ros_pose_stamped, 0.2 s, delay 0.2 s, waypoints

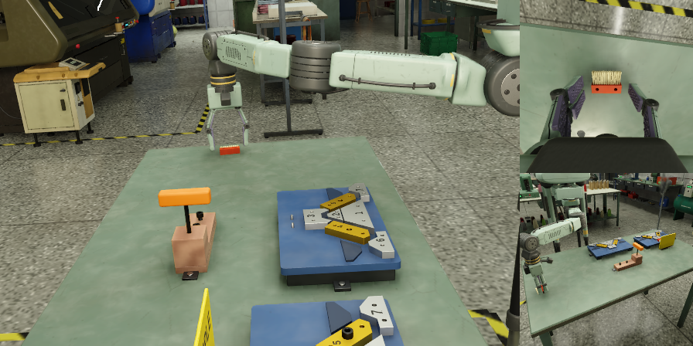R 795 -350 33, 0 0 -100, -99 -13 0, 74. Base. Camera 632 1030 446, 6 -94 -34, -100 -4 -7
pose: {position: {x: 0.7953, y: -0.3497, z: 0.0325}, orientation: {x: -0.753, y: 0.658, z: 0.001, w: 0.001}}
gripper: {position: 0.0736}
base: {forward: 0.0000, left: 0.0000, turn_left: 0.000}

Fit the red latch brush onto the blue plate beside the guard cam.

pose: {position: {x: 0.7953, y: -0.3497, z: 0.0245}, orientation: {x: -0.753, y: 0.658, z: -0.003, w: 0.002}}
gripper: {position: 0.0403}
base: {forward: -0.0002, left: 0.0001, turn_left: 0.000}
